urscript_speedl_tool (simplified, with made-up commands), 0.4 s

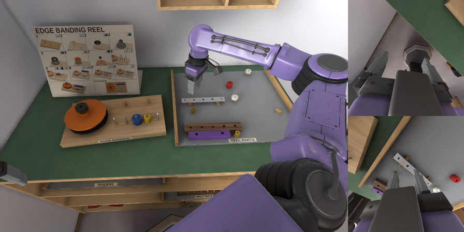R 86 479 524, 0 100 0, 56 1 83, 43. L -433 432 104, 0 100 0, 85 0 52, 94. Base. Head -31 52. Camera 1382, 0 79 61, 100 0 0

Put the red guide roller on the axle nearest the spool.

right: speedl(in_tool([-0.105, 0.212, 0.011, 0.01, 0.00, 0.23]), a=5)
right: rq_move(139)
left: speedl(in_tool([0.000, 0.000, 0.000, 0.00, 0.00, 0.00]), a=5)
left: rq_move(0)
set_base([0.000, 0.000, 0.000])
set_head([0.00, 0.00])
